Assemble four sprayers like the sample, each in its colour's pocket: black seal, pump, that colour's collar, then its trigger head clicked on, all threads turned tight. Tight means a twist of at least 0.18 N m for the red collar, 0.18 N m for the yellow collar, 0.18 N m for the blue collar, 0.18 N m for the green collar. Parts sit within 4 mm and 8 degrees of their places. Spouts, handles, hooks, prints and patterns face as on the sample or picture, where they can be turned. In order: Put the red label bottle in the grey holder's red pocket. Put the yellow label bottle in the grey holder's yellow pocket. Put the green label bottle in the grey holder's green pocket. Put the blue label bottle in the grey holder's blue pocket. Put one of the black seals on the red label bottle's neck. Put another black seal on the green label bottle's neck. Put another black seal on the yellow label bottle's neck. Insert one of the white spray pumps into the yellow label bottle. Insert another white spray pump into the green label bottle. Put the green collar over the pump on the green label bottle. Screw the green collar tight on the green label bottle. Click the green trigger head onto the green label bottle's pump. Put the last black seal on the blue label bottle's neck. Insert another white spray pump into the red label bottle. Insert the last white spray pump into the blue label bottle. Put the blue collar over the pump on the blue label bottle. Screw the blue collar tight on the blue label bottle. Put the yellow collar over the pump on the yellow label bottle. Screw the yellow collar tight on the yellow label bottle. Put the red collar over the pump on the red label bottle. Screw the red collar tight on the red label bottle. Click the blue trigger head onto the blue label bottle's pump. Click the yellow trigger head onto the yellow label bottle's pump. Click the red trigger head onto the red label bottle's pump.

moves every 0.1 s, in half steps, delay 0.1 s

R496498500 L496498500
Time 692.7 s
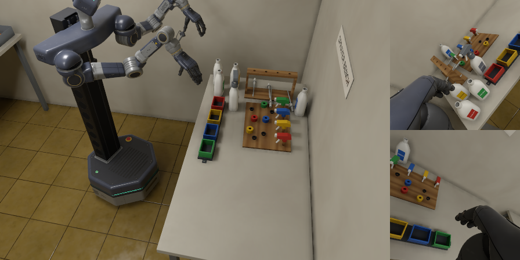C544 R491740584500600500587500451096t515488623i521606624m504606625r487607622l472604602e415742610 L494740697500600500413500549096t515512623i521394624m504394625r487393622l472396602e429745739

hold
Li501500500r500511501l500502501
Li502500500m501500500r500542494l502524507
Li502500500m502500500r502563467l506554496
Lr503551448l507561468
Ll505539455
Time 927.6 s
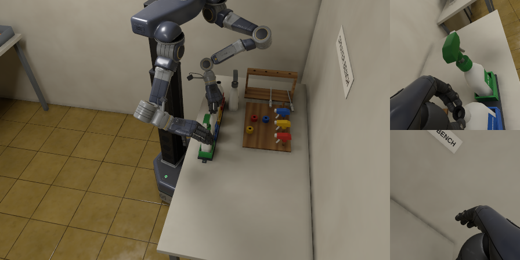C544 R501733468541591493590458485096t515488623i521606624m504606625r487607622l472604602e449749527 L518786573501600498470502595018t515470624i524436625m506438625r490458556l478459551e581704613

Lt500497499i500502499m500501499
L500504502t500501500i500499500m500499500r500501500
L500500502t500502500i500498500m500498500r500501500
L500488502t500503500i500497500m500496500
L502478504500498500500t500504500i500496500m500495500
L519478511502492498500t500507500i500494500m500492500r500500503l500500503
L539484519504484496500t500505501m500494501r500501503l500501503e521482519
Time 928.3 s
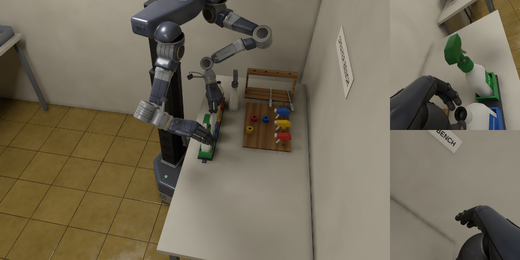C544 R501733468541591493590458485096t515488623i521606624m504606625r487607622l472604602e449749527 L518784573501600499470501595024t515473624i524433625m506435624r490458556l478459551e581703613

L558494524504478496500m500496501r500501507l501502506e524480528
L572500531506474494500l500501503e530480536
L584504534508470495500i500499500e529484544
L592508536508468495500r500500502l500500502e532486554
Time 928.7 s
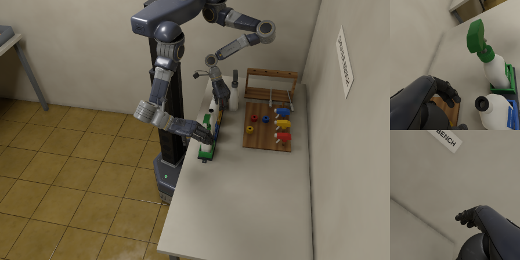C544 R501733468541591493590458485096t515488623i521606624m504606625r487607622l472604602e450749527 L528782578503600502458499591036t515479624i524428625m506428625r490460562l478460555e587699620

L596510539509466493500r500500502e532486556
L598510539511466493500r500500502e526486556
L599512541511464493500l501500502e522484554
L599512541509464493500r500500501e519478549
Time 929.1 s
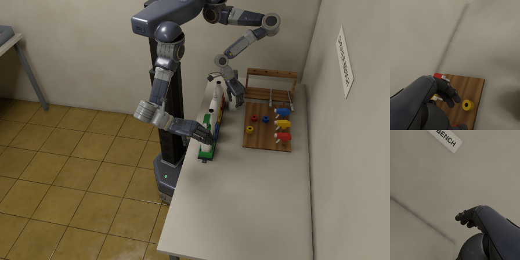C544 R501733468541591493590458485096t515488623i521606624m504606625r487607622l472604602e449749527 L549784586506599510436496577036t515479625i524427625m506428625r490460565l478460558e593696632

L598514539509466493500
L598516539511466493500
L598516539511466493500e511488541
L600514539509468493500e507506547
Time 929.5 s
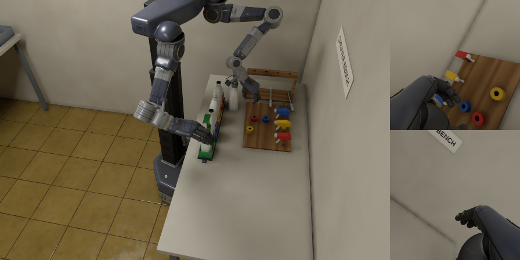C544 R501733468541591493590458485096t515488623i521606624m504606625r487607622l472604602e449749527 L574787596507598521416494554036t515479625i524427625m506428625r490460566l479460559e597693644

L600516539509468493500e508520557
L598520539511466493500e505518540
L598522539511466493500
L598522537509468493500e500530532
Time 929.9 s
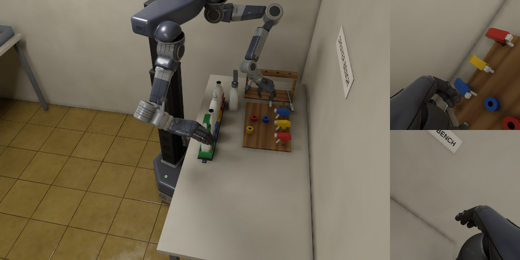C544 R501733468541591493590458485096t515488623i521606624m504606625r487607622l472604602e450749527 L596791605505595530405495530036t515479625i524427625m506428625r490460566l479460559e598695654

R498498502 L598524537509470493500e498534526
L596528539509470493500
L594532539504480494500e495534516
L592536536502492498500e492542528
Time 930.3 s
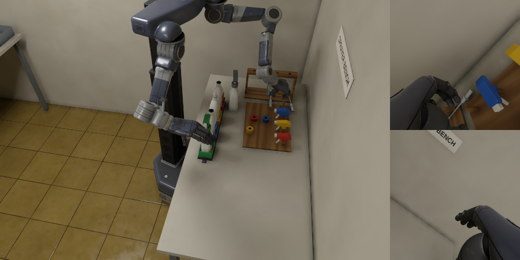C544 R501732468541591493590458485096t515488623i521606624m504606625r487607622l472604602e449749527 L618797613501593537400499506036t515479625i524427625m506428625r490460566l479460559e598701658

L588542536e493536518
L582548534e492536505
L566552529e485552507
L547554521498500498500e484554497
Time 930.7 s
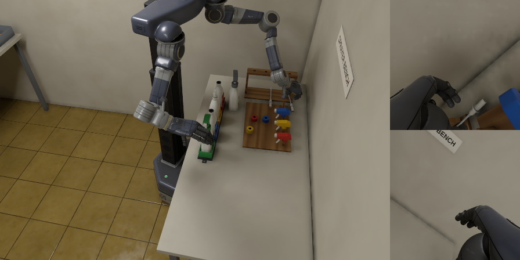C544 R501732468541591493590458485096t515488623i521606624m504606625r487607622l472604602e449749527 L638807621500592539400499502036t515479625i524427625m506428625r490460566l479460559e596709662

L525550512e487542485
L512538505
L502520502
L498506500
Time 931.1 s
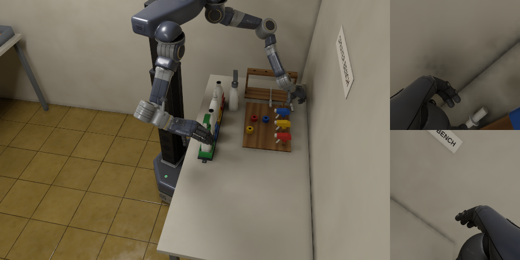C544 R501732468541591493590458485096t515488623i521606624m504606625r487607622l472604602e449749527 L645817624500592538400499501036t515479625i524427625m506427625r490460566l479460559e593719661

L498500500
hold
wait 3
L498498500
hold
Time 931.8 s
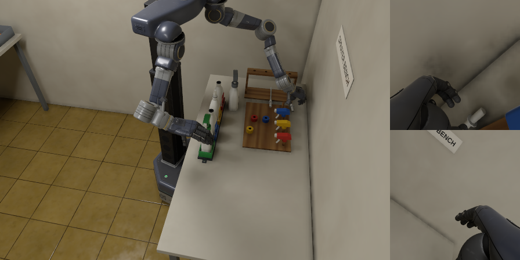C544 R501732468541591493590458485096t515488623i521606624m504606625r487607622l472604602e449749527 L645818624500593538400500502036t515479625i524427625m506427625r490460566l479460559e593719661

hold
hold
L498516502t500495500i500504500m500505500
L496534504
L496542504500502500500i500504500
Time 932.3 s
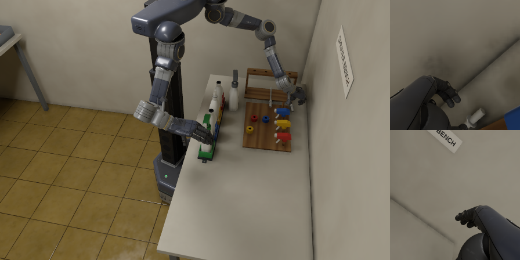C544 R501732468541591493590458485096t515488623i521606624m504606625r487607622l472604602e449749527 L645820624500593538400500502035t515478625i524428625m506428625r490460566l479460559e593720660

L498542502t500496499i500501500
L500536502t499500500i500501500
L500526500t500501500
L500512502
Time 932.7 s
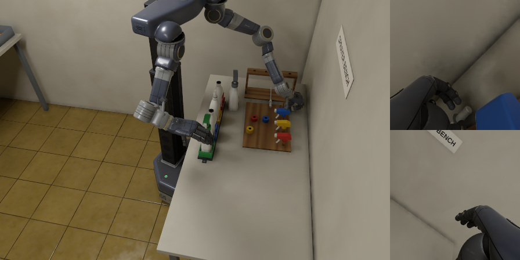C544 R501732468541591493590458485096t515488623i521606624m504606625r487607622l472604602e449749527 L645829624501592538400500502026t515473624i524431625m506432625r490460566l479460559e589727656

L498504502
hold
hold
Lt501498500i500503500m500504500
Lt500497500i500504500m500505500
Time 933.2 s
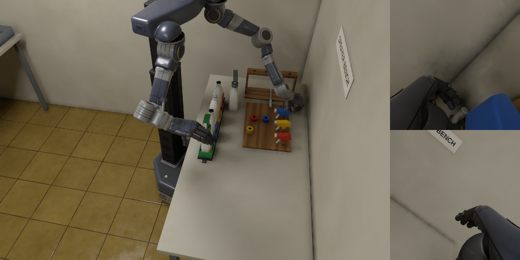C544 R501732468541591493590458485096t515488623i521606624m504606625r487607622l472604602e449749527 L645830624501593538400500502025t515472624i524432625m506433625r490460566l479460559e589728655

Li500504500m500505500
Lt500497500i500504500m500505500
Li500504500m500505500
Lt500497500i500504500m500505500
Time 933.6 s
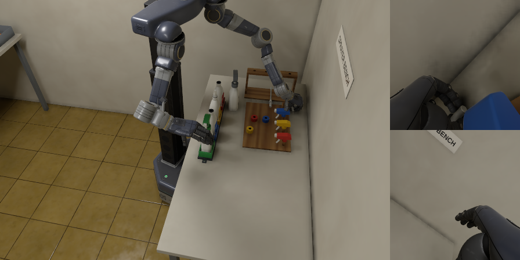C544 R501733468541591493590458485096t515488623i521606624m504606625r487607622l472604602e449749527 L645831624501593538400500502015t515469624i524437625m506439625r490460566l479460559e588728655

Lt500497500i500504500m500505500
Lt500501500i500504500m500500499
Lt500502500i500504500m500500499
Lt500498500i499500500m500502499
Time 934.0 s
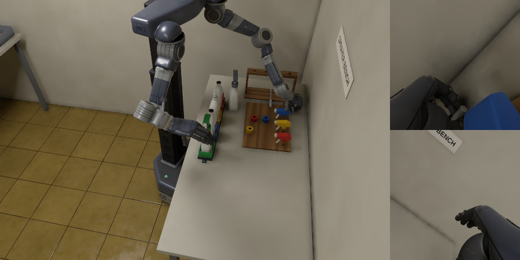C544 R501732468541591493590458485096t515488623i521606624m504606625r487607622l472604602e449749527 L645831624501593538400500502012t515469624i524441625m506442625r490460566l479460559e588728655

Lt501492498i499500499m500504499r500500499l500500499
Lt501488497i499502499m500506499r500500497l500500497
Lt501491498
Li500504499r500500497
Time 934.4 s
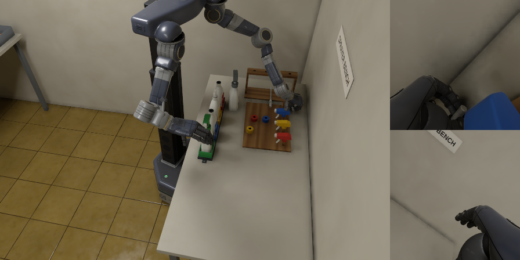C544 R501732468541591493590458485096t515488623i521606624m504606625r487607622l472604602e449749527 L645831624501593538400500502009t515467624i523441625m507443626r490460564l479460558e588728655

Lm499505498r500500497l501499498
Ll501499498
Lr500500497l501499498
L498498502r500500497l500500498
L498490498
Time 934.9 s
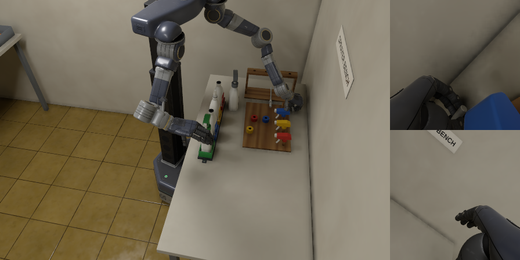C544 R501732468541591493590458485096t515488623i521606624m504606625r487607622l472604602e449749527 L645831624501593538400500502009t515467624i524441625m506443626r490460561l479459555e589728655

L498482494r500499497l500500498
L497472488e510480497
L497464484
L493456479t500492498r500499499l500499499
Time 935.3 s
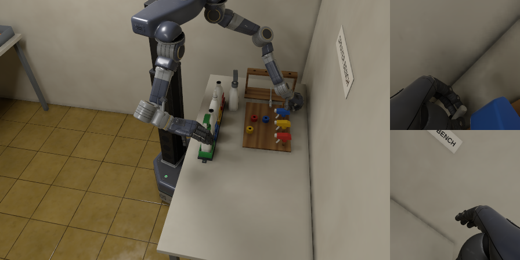C544 R501732468541591493590458485096t515488623i521606624m504606625r487607622l472604602e449749527 L644827622501593538400500502009t515467624i524441625m506443626r490459557l479459552e590726655

L488450475
L480444471
L472440468m500505497r499499499e514464499
L466436466496508504500e518456507
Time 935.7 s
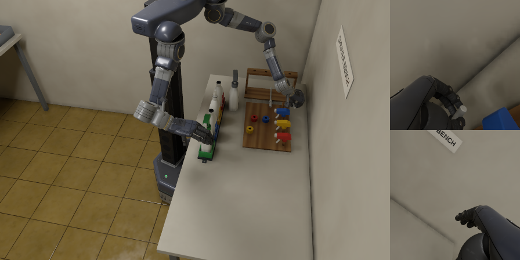C544 R501733468541591493590458485096t515488623i521606624m504606625r487607622l472604602e449749527 L642816616501593538400500503009t515467624i524441625m506443626r490458557l478458551e593720656

L462436463493518508500e517454519
L460438465491526513500e514456529
L460440467491530515500e509460537
L458442469489532515500e508460533
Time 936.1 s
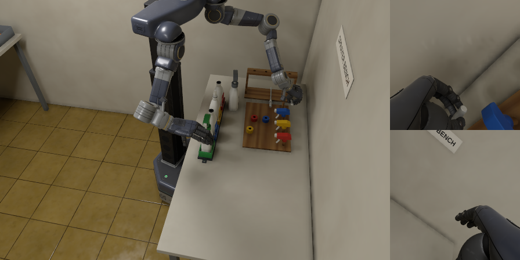C544 R501733468541591493590458485096t515488623i521606624m504606625r487607622l472604602e449749527 L634803607500594533401495515009t515467624i524442625m506444625r490458556l478458551e596710661

L456444467489532517500e506462530
L454446467489532517500e504464524
L452446465489530517500
L452446467491530519500
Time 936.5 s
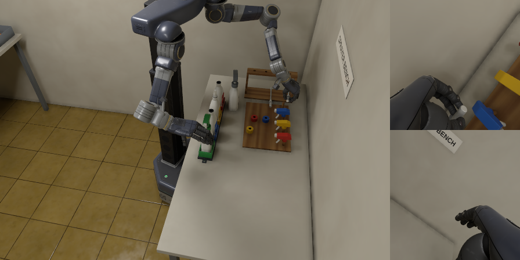C544 R501733468541591493590458485096t515488623i521606624m504606625r487607622l472604602e449749527 L626792600497596527408487536009t515467624i524442625m506444625r490458556l478458551e598701668

L450446466491530519500
L448446466491530519500
L448446466491530519500e502474506
Re500500498 L446444470492530522500
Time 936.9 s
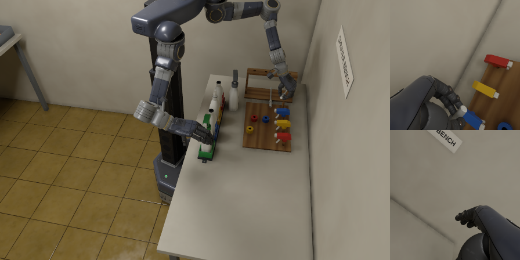C544 R501732468541591493590458485096t515488623i521606624m504606625r487607622l472604602e449749527 L613778591488597521423477560009t515467624i524442625m506444625r490458556l478458551e598695671

L443442478492530522500
L443440490492530522500
L442442504492530522500
L443438512494530522500
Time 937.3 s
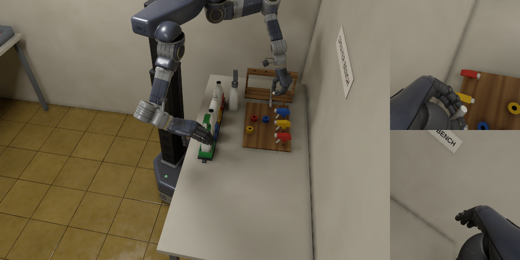C544 R501733468541591493590458485096t515488623i521606624m504606625r487607622l472604602e449749527 L600766585477595519444471577009t515467624i524442625m506444625r490458556l478458551e598690673

L443440518494528524500
L442440522494528524500
L444440528496528524500
L444442532498530524500
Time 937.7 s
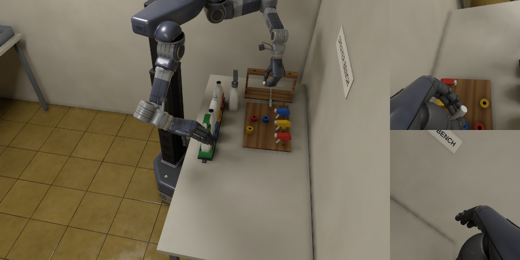C544 R501732468541591493590458485096t515488623i521606624m504606625r487607622l472604602e449749527 L587752589466592521468468589009t515467624i524442625m506444625r490458556l478458551e596691680

Re500500500 L444442534498530526500e495504518
L445444538498528526500e495502518
Re502498502 L447444540498528524500t499492497i500502499r500499500e495504514
Re502502500 L447444542498528524500e495508512
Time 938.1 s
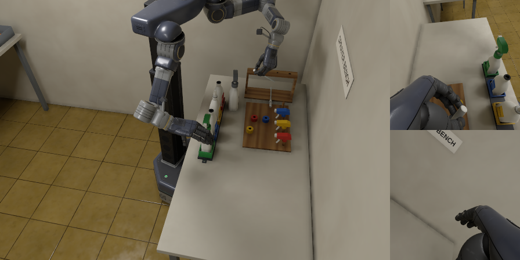C544 R501732468541591493590458485096t515488623i521606624m504606625r487607622l472604602e449749527 L574739596455585528495466594009t515467625i524442625m506444625r490458556l478458551e595691684

L447446544500528526500e497508508
L447446546502528526500e497508508
Re498500498 L447448546502528526500e498508504
L445452546502526526500e500506502
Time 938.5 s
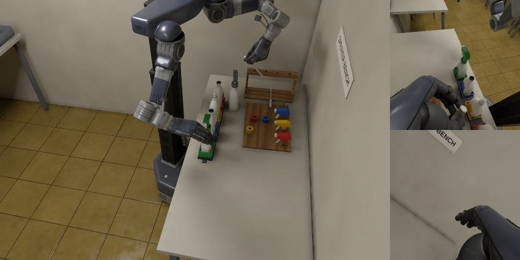C544 R501732468541591493590458485096t515488623i521606624m504606625r487607622l472604602e450748527 L562726606447576538521469593009t515467624i524442625m506443625r490457556l478458551e594693687

L443452548502526526500
L440454550502528526500
L438464554502528524500e498516500
L434478556504528524500e498520506
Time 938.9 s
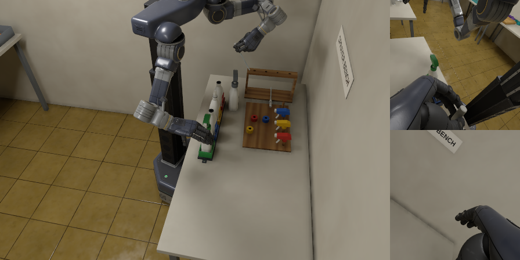C544 R501732468541591493590458485096t515488623i521606624m504606625r487607622l472604602e449749526 L550715616443565550545474585009t515467624i524442625m506443625r490457556l478458551e593695688

L434494556504526526500e494534504
L440522550504526526500e492552499
L449550541504526526500e490562493
L464570528504526524500e489572483
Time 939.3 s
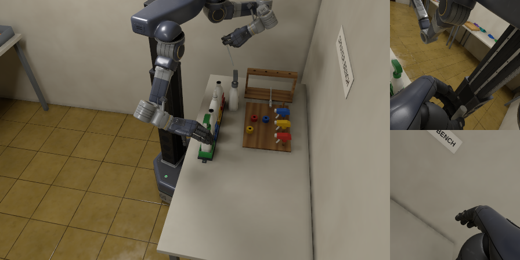C544 R501732468541591493590458485096t515488623i521606624m504606625r487607622l472604602e449749527 L536714628443552564566483573009t515467624i524442625m506443625r490457556l478458551e592703689

L479578515504526522500e490568473
L489576507503524520500e492556469
L494566504503520516500
L496550502501514512500
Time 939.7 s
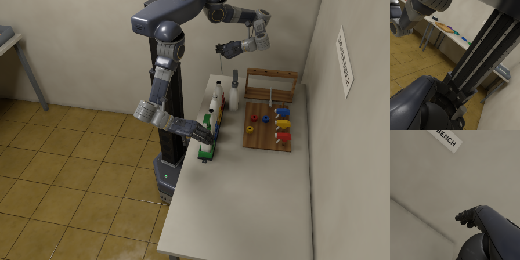C544 R501733468541591493590458485096t515488623i521606624m504606625r487607622l472604602e449749527 L530730633449540576581495558009t515467624i524442625m506443625r490457556l478458551e590717684

L498536502501510508500
L500520502500506504500
hold
hold
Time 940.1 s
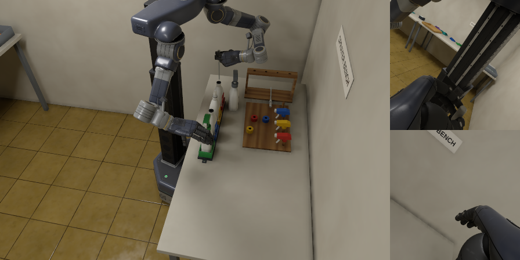C544 R501732468541591493590458485096t515488623i521606624m504606625r487607622l472604602e449749527 L530738633452535581586500551009t515467624i524442625m506443625r490457556l478458551e588723679

hold
L500502502498500502500
L502504502494500504500
L504502504492500503500
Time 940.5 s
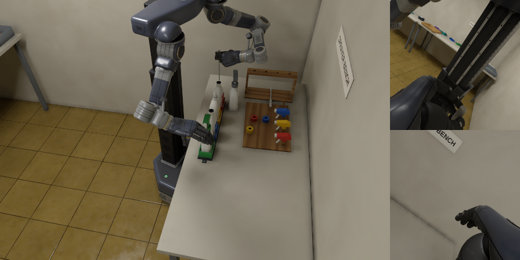C544 R501732468541591493590458485096t515488623i521606624m504606625r487607622l472604602e449749527 L530738633452535581586501551009t515467624i524442625m506443625r490457556l478458551e588724679

L504502504494500504500
L502502504496500502500
hold
hold
